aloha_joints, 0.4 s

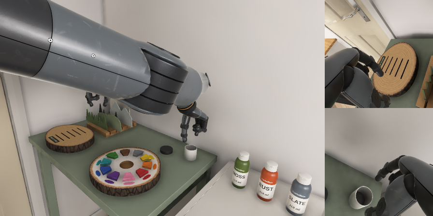R joints 66 20 -64 49 -136 52 -136, 695 17 103, -2 -1 -100, 100 9 -2, 38, tips 17 10 124, 27 83 125, 6 44 74, -13 40 66. L joints 78 75 -96 106 107 -97 -157, 444 347 175, 0 0 -100, 94 -34 0, 24, tips 16 -19 123, 26 -74 125, 6 -44 75, -13 -40 66. Torso joints 746. Camera 204 -500 453, 53 78 -33, 83 -55 3
[1.367, 1.308, -1.679, 1.857, 1.867, -1.701, -2.735, 0.25, 0.016, -0.019, 0.123, 0.026, -0.074, 0.125, 0.006, -0.044, 0.075, -0.013, -0.040, 0.066, 1.147, 0.348, -1.119, 0.856, -2.368, 0.901, -2.366, 0.39, 0.017, 0.010, 0.124, 0.027, 0.083, 0.125, 0.006, 0.044, 0.074, -0.013, 0.040, 0.066, 0.746]

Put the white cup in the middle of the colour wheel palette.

[1.367, 1.306, -1.680, 1.857, 1.865, -1.703, -2.736, 0.25, 0.016, -0.019, 0.123, 0.026, -0.074, 0.125, 0.006, -0.043, 0.075, -0.013, -0.040, 0.066, 1.128, 0.294, -1.130, 0.756, -2.386, 0.824, -2.376, 0.40, 0.017, 0.009, 0.124, 0.027, 0.084, 0.125, 0.006, 0.044, 0.075, -0.013, 0.040, 0.067, 0.746]
